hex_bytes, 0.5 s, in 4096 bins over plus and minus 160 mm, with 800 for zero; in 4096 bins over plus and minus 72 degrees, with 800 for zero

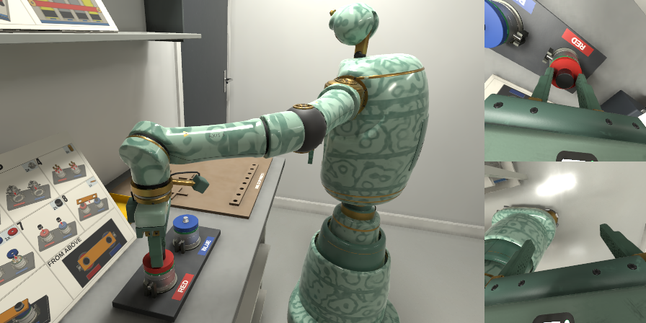R 357 564 1418, 0 100 0, 22 0 97, 110. L -148 390 472, 0 100 0, 13 0 -99, 39. Base. Camera 1331, 1 39 92, 100 -3 0

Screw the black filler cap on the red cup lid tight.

8008008008008008000007F77FC7EB7FD8091F1A5C800800800
